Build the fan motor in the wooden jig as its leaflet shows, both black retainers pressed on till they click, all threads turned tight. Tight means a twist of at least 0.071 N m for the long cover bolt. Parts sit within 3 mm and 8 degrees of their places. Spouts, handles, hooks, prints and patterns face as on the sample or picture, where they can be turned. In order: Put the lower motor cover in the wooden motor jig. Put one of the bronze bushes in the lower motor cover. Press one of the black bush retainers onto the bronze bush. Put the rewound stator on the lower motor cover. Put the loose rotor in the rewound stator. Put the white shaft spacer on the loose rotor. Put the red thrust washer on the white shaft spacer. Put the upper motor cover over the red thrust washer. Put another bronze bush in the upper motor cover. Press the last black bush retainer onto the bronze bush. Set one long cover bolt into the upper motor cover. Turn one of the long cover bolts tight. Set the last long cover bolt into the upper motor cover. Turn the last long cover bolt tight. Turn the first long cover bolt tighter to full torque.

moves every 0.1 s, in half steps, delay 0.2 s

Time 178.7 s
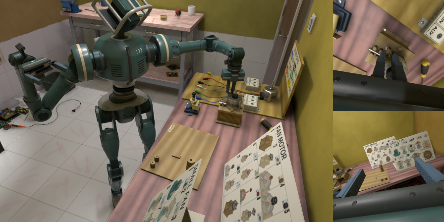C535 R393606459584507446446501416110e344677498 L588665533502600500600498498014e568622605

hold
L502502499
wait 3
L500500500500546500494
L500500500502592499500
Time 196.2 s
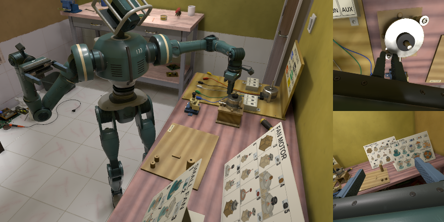C535 R393606459584507446446501416110e344677498 L588665533501600499455500411014e568621605

L500500500498442501500
hold
hold
hold
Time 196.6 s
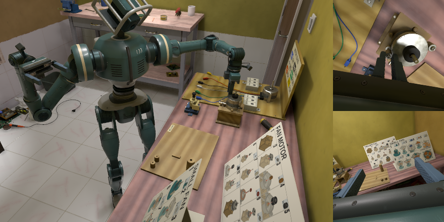C535 R393606459584507446446501416110e344677498 L588665533501600500499500400014e568621605

L500500500502544499486
L500500500502588499500
L500500500502602499500
L500500500502604499500
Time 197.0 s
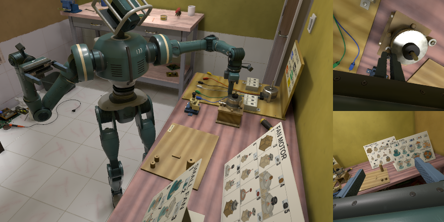C535 R393606459584507446446501416110e344677498 L588665533502600500477500403008e568621605

L501502502502604499500
L501502502502604499500
L501502502502606499500
L501502502502606499500
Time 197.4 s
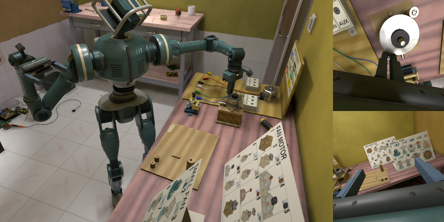C535 R393606459584507446446502416110e344677498 L588665533501600500415501447007e568622605

L501502502502606499500
L501502502502606499500
L501502502502606499500
L501502502502606499500
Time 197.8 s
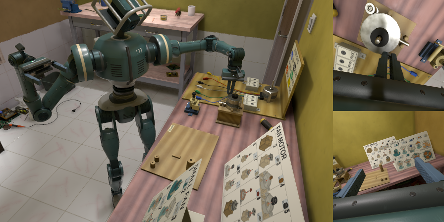C535 R393606459584507446446502416110e344677498 L588665533501600500406501534007e568622605

L501502502502606499500
L500502500502596499500
L500502500502560499500
hold
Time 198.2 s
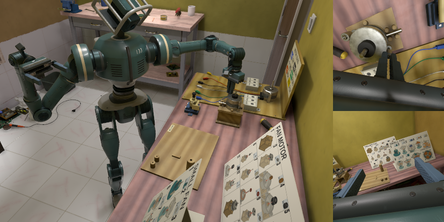C535 R393606459584507446446502416110e344677498 L588665533501600500455501589007e568622605

L500502500500506500500
hold
hold
L500502500500536500500
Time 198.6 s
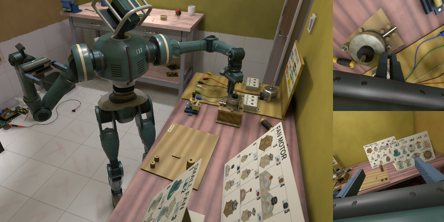C535 R393606459584507446446502416110e344677498 L588665533502600500465500593007e568622604

L500502500500570500500
L500502500502582499500
L501502502502578499500
L500502500502550499500
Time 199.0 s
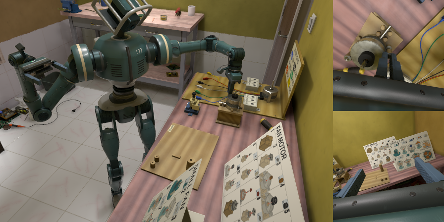C535 R393606459584507446446502416110e344677498 L588665533502600500497500600006e568622605

hold
hold
L499502503500500500510
hold
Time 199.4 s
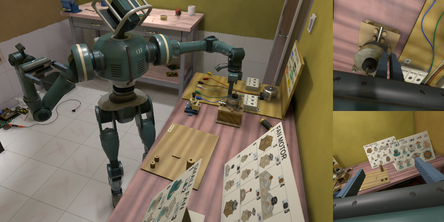C535 R393606459584507446446501416110e344677498 L588665533502600500526499596007e568623604

hold
hold
L501496497
L502486499
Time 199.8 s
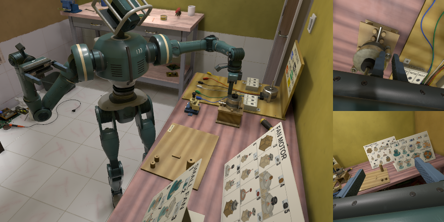C535 R393606459584507446446501416110e344677498 L588665533502600500526499596017e568622605

L500474500500494500500
L500472500501466502500
L500474500501434502500e507514489
L501474502500414500500e504506491
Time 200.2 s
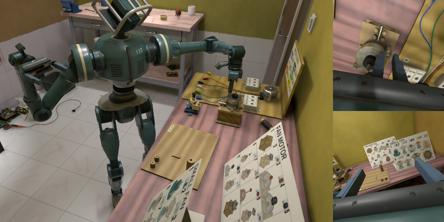C535 R393606459584507446446501416110e344677498 L588661533502600501521499598017e568624604

L500474500500406500500
L501474497499404503500
L503474493498402501500e508506479
L505478490500402500500e507496481
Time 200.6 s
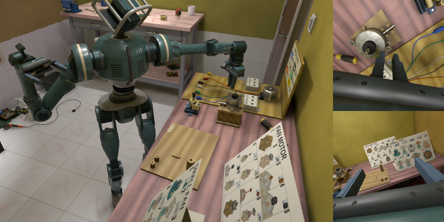C535 R393606459584507446446501416110e344677498 L588655533501600501457499590017e569627600

L506480484500402500500e508490479
L509486480501402502500e508488479
L509490477501402502500e508488479
L510494475500402500500e508492479
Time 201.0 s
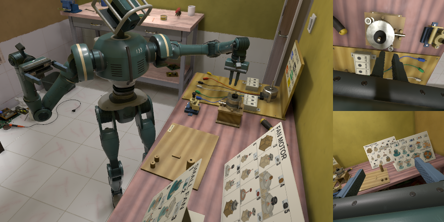C535 R393606459584507446446501416110e344677499 L590650530499600501404499527017e571627594

L513494475500402500500e507494477
L513496475500402500500
L512500474500402500500
L512502474500402500500
